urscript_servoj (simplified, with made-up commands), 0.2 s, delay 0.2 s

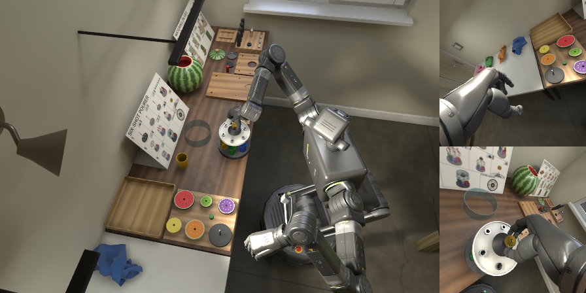R joints 151 45 -122 123 96 -105 132, 416 -268 190, 0 0 -100, 38 -93 0, 31, tips 15 23 125, 25 70 126, 7 70 125, -10 42 58, -22 42 52. L joints 127 70 -68 107 91 -103 36, 434 351 319, 0 0 -100, -100 0 0, 33, tips 15 -13 125, 15 -80 126, 6 -43 74, -10 -41 66, -22 -39 59. Torso joints 175. Base. Camera 567 596 1314, -5 -55 -83, -99 13 -3
right: servoj([2.6441, 0.7865, -2.1227, 2.1475, 1.6826, -1.8305, 2.2960])
right: rq_move(172)
right: set_thumb([0.015, 0.023, 0.125])
right: set_index([0.025, 0.070, 0.126])
right: set_middle([0.007, 0.070, 0.125])
right: set_ring([-0.010, 0.042, 0.058])
right: set_little([-0.022, 0.042, 0.052])
left: servoj([2.2165, 1.2234, -1.1838, 1.8735, 1.5797, -1.7960, 0.6368])
left: rq_move(166)
left: set_thumb([0.015, -0.013, 0.125])
left: set_index([0.015, -0.080, 0.126])
left: set_middle([0.006, -0.043, 0.074])
left: set_ring([-0.010, -0.041, 0.066])
left: set_little([-0.022, -0.039, 0.059])
set_torso([0.175])
set_base([0.000, 0.000, 0.0000])

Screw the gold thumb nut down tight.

right: servoj([2.6325, 1.1857, -1.9921, 2.3198, 1.4554, -1.4861, 1.3020])
right: rq_move(156)
right: set_thumb([0.015, 0.020, 0.125])
right: set_index([0.024, 0.074, 0.125])
right: set_middle([0.007, 0.072, 0.125])
right: set_ring([-0.010, 0.042, 0.063])
right: set_little([-0.021, 0.039, 0.059])
left: servoj([2.2180, 1.2221, -1.1832, 1.8719, 1.5794, -1.7974, 0.6362])
left: set_index([0.015, -0.079, 0.126])
left: set_ring([-0.010, -0.040, 0.065])
left: set_little([-0.021, -0.039, 0.059])
set_base([0.000, 0.000, 0.0001])
